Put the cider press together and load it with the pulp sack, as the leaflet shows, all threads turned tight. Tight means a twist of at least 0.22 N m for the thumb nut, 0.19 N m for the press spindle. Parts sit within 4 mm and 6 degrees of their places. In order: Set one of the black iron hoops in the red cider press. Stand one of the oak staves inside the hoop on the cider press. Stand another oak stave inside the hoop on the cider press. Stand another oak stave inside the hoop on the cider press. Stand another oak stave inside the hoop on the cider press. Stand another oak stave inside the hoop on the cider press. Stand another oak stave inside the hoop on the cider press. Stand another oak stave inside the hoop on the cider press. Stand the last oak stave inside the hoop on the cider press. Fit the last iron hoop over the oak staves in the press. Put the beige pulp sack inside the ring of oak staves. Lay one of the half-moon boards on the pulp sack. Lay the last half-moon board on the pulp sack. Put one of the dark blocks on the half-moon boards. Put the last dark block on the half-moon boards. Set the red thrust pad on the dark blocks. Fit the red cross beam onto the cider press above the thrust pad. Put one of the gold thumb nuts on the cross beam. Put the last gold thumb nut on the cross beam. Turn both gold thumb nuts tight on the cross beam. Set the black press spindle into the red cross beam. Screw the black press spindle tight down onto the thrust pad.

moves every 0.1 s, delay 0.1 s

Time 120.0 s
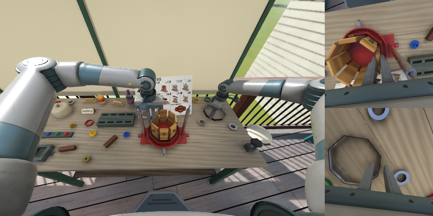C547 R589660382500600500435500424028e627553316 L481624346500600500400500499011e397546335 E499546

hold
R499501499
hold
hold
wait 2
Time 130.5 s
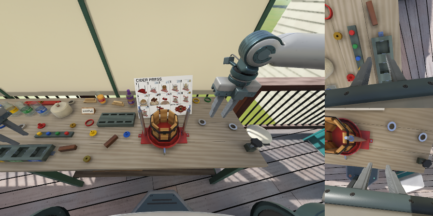C547 R559589328498600502600502502041e640524298 L313629321500600500502500400043e329553238 E499546

R567467492499468498504e531514451
R560471493499471499500e524513458
R548477494499477499500
R535484496499484499500
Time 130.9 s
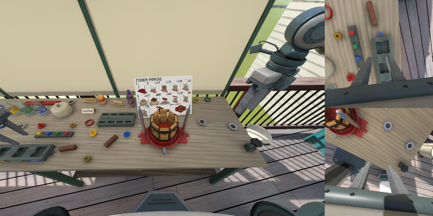C547 R580578326499600501593501537049e651529281 L313629322500600500502500400043e328553238 E499546

R522490497500490499500
R511495498500495499500
hold
hold
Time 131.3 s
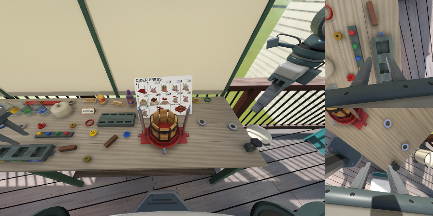C547 R589574325499600500586501551049e654531274 L313629322500600500502500400043e328553238 E499546

hold
hold
B499505496
B497514488
B494526478
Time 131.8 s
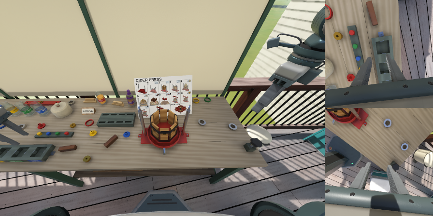C547 R589574324500600500586500551049e654531274 L313629322500600500502500400043e328553239 E499546

B492536469
B490545462
B488553455
B487560450
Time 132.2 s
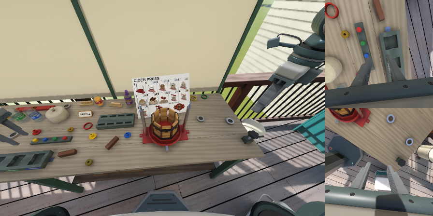C547 R589574324499600500586500551049e653531275 L313629321500600500502500400043e328553238 E499546

B487564445
B487567442
B487569441
B487569441
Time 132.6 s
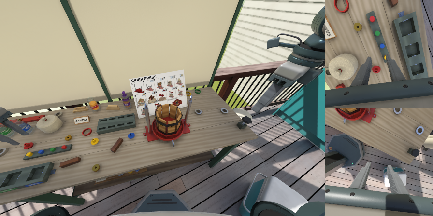C547 R589574325499600500586500551049e654531275 L313629322500600500502500400043e328553239 E499546

B487567443
B487563446
B488558450
B489551456
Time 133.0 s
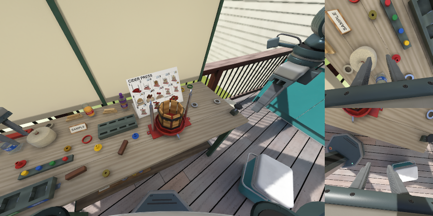C547 R589574325500600500586500551049e655531275 L313629322501600500502500400043e329553239 E499546

B491542463
B493533471
B495523479
B497513489
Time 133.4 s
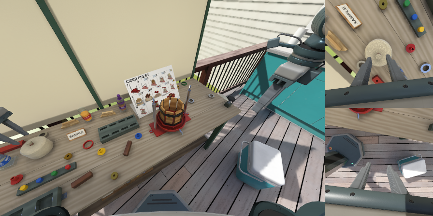C547 R590574325500600500586500551049e655531275 L314630322501600500502500400043e329553239 E499546

hold
hold
hold
hold
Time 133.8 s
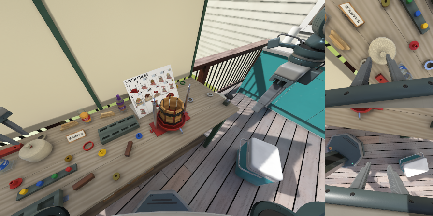C547 R590574325500600500586500551049e655531274 L314629322500600500502500400043e329553238 E499546

hold
L499505494
L499511491
R502500499 L499520488
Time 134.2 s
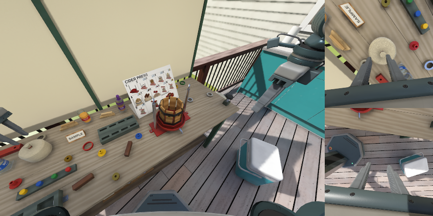C547 R589574324500600500586500551049e654531275 L313629321500600500502500400043e329553238 E499546

L499527488
L500531491
L500531495
L500526498
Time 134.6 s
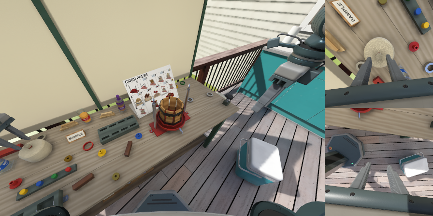C547 R589574325500600500586500551049e654531275 L312637318500600500502500400043e328554236 E499546

L501520499
L501511499
hold
hold
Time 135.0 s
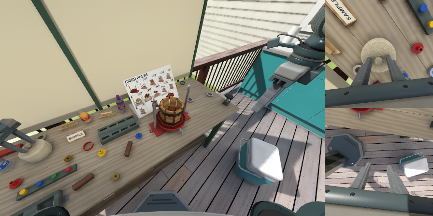C547 R589574325500600500586500551049e654531274 L313645318500600500502500400043e328554237 E499546

hold
L500499499500500500460
L500499499500500500460
L500499499500500500464
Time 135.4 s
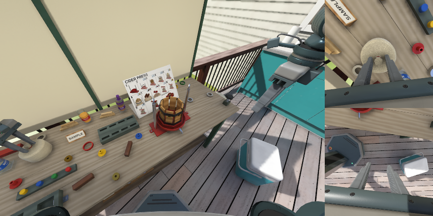C547 R589574325500600500586500551049e654531274 L313645318500600500502500400022e328554238 E499546

hold
L501497498
L501489498
L503477499
L509456503
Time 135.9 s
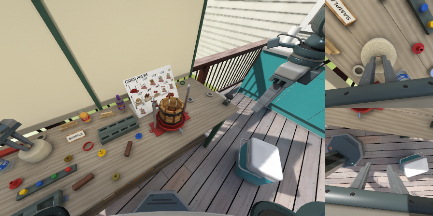C547 R589574324500600500586500551049e654531274 L313645317500600500502500400021e329554237 E499546

L520440507
L537435514
L552441519
L564451524
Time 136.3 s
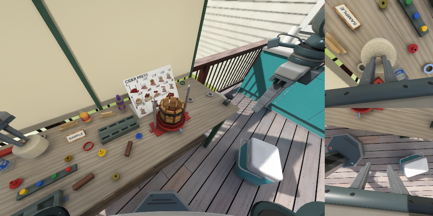C547 R590574324500600500586500551049e655531274 L317631319500600499502499400021e329553236 E499546

L570459527
L573464527
L575465528
L576466527e506489544
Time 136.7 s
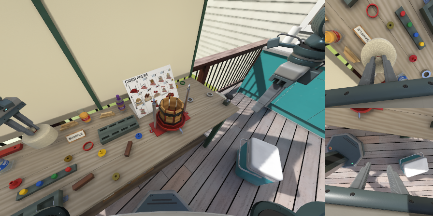C547 R589574324500600500586500551049e654531274 L338617327500600500502500400021e329552243 E499546

L576466527501500500500e508486549
L575466527e511482553
L575466527
L574466527
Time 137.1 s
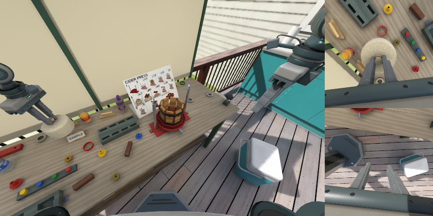C547 R589575324500600500586500551049e654531274 L362608336500600500502500400021e331548257 E499546

L574466527
L574466526
L574466526e530476562
L574466526e535473562
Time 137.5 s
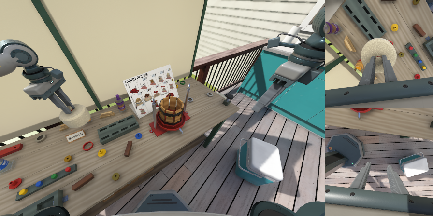C547 R589574324500600500586500551049e654531274 L385598345500600500502500400021e337542276 E499546

L574466527e539473561
L573466527e543474559
L574467526e547474557
L573467526e552474555
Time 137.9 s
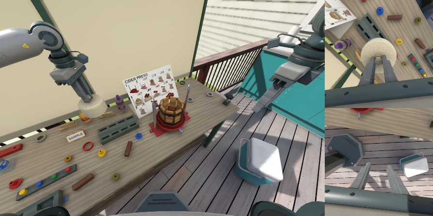C547 R589574324500600500586500551049e654531274 L408588354500600500502500400021e348533295 E499546

L573467526500499500500e556473552
L573467526e559476549
L573467526e562476545
L573466526e565476541
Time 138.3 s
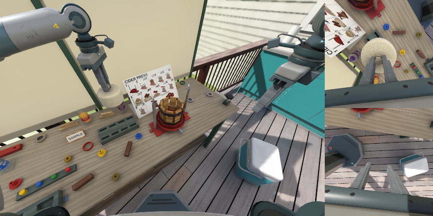C547 R589574324500600500586500551049e654531274 L432578362500600499503499400021e365525312 E499546

L573467526e568476537
L574469524e571478533
L576472521e573481529
L578476516e574484525
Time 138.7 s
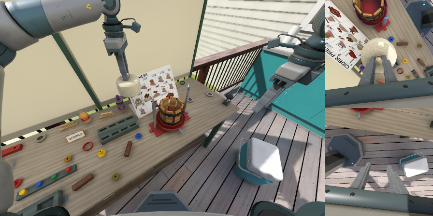C547 R589574324500600500586500551049e654531273 L456569371500600499503499400021e387517325 E499546

L579480511e575486521
L580487505e574490517
L580494500e574494514
L578508497e569503512
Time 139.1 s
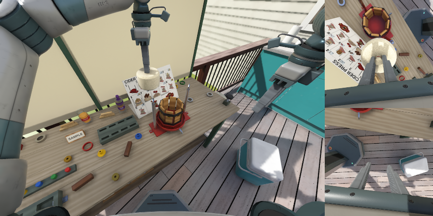C547 R589574324500600500586500551049e653531273 L481562376499600499503499400021e410512332 E499546

L572523496e563511511
L556544496
L538559497
L519565498
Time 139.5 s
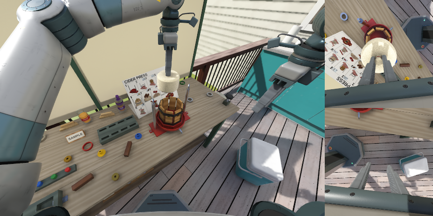C547 R589574324500600500586500551049e653531274 L505569375499600500503500400021e431514336 E499546

L506562498
L499549498
L498533498
L499517497
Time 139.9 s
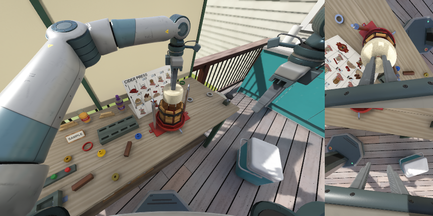C547 R589574324500600500586500551049e653531273 L510589375500600500503500400021e433525339 E499546

hold
hold
hold
hold
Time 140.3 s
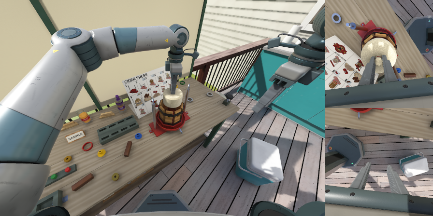C547 R589574324499600500586500551049e653531273 L510594375500600500503500400021e433528340 E499546

hold
hold
L497496498
L496496498
hold
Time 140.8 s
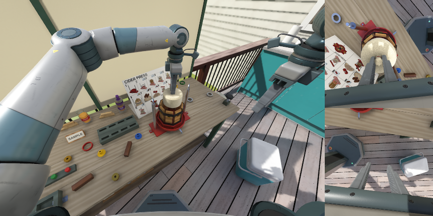C547 R589574324499600500586500551049e653531273 L510594375500600500503500400021e433528340 E499546

hold
L499497498
hold
hold
L498503498
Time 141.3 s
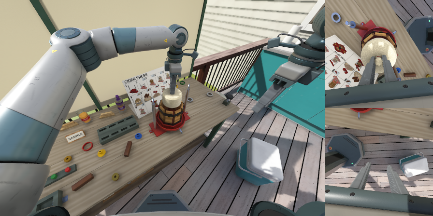C547 R589574324499600500586500551049e653531273 L510594375500600500503500400021e432528340 E499546

L497511498
L496524498
L497533498
L498539499
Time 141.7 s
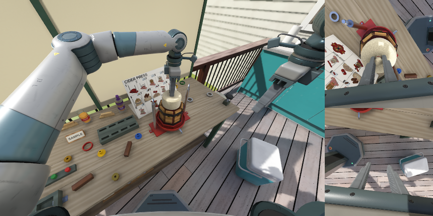C547 R589574324499600500586500551049e653531274 L509600375500600500503500400021e431530340 E499546

L499542498
L499543498
L499543498
L499541498
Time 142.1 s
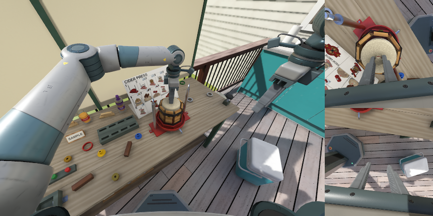C547 R589574324499600500586500551049e653531273 L509612375499600500503500400021e431538341 E499546

L499537498
L499529499
L499519499
L499509499
